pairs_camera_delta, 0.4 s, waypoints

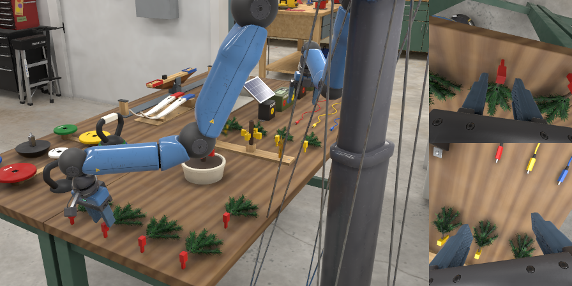R 382 -187 1985, -8 88 48, 100 9 -1, 94. L -317 217 1298, 18 75 64, -87 -18 47, 39. Base. Camera 763, -1 -92 -39

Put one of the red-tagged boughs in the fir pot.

R: position x=+0 y=+0 z=+0 | L: position x=+2 y=+22 z=+11 rotation rx=+0.0 ry=-0.2 rz=-0.2 grip=-36 | base forward=+0 left=+0 turn_left=+0.0
